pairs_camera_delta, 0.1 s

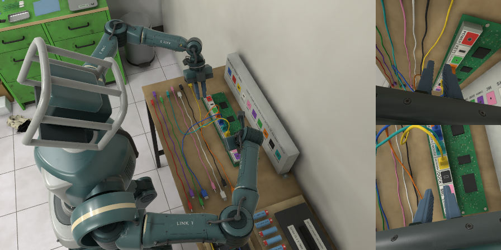R 166 66 1192, -15 12 98, 94 -28 18, 19. L 56 -123 1320, 15 87 47, 94 -27 19, 17. Base. Camera 1112, 0 -57 -82

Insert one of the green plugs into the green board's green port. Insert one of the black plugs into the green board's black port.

R: position x=-5 y=+12 z=-14 rotation rx=-9.0 ry=+2.5 rz=-1.7 | L: position x=-26 y=-8 z=+1 rotation rx=+8.5 ry=-2.2 rz=+2.1 | base forward=+0 left=+0 turn_left=+0.0
